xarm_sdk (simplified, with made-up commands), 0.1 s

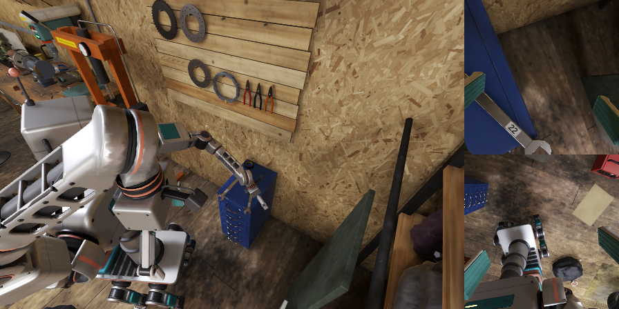R 453 -289 1444, 0 0 -100, 0 -100 0, 144. L 708 337 678, 40 7 -91, 43 -90 11, 144. Camera 609 -485 1879, -7 72 -69, 100 7 -3
right.set_servo_cartesian([452.9, -288.6, 1443.7, 180.0, 0.0, 0.0])
right.set_gripper_position(849)
left.set_servo_cartesian([707.8, 336.7, 677.9, 172.9, -22.8, 28.3])
left.set_gripper_position(850)

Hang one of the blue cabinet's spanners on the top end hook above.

right.set_servo_cartesian([452.8, -288.6, 1443.8, 180.0, 0.0, 0.0])
right.set_gripper_position(850)
left.set_servo_cartesian([690.4, 353.7, 677.9, 173.2, -17.3, 44.2])
